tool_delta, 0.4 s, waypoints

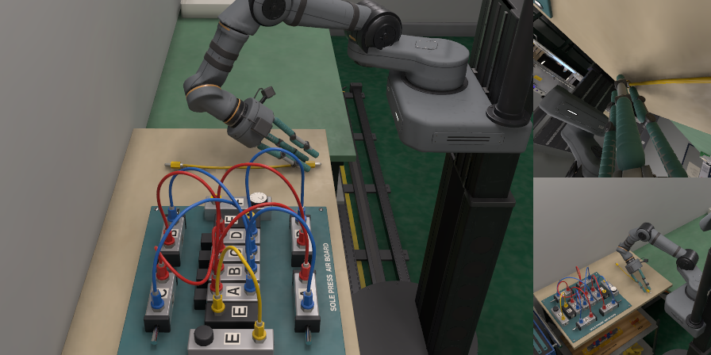R 101 830 1217, 79 61 4, -61 79 -3, 28. Base. Camera 853, 0 59 81, 100 -1 0

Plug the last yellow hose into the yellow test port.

R500503503500500500472 B500500500
